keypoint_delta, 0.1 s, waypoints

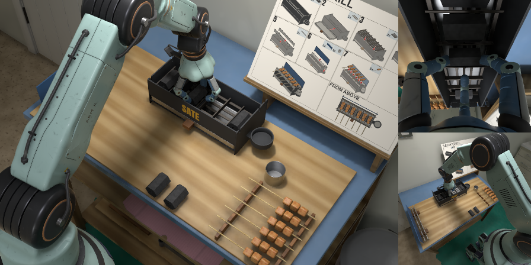R 10 1149 993, 11 99 -4, 92 -9 39, 50, tips 0 -37 146, 33 20 146, -21 12 143. Base. Camera 1242, 0 80 60, 100 0 0

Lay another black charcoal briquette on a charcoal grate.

R500500500514500506486502494t500500500i499499500m500500500 B500500500
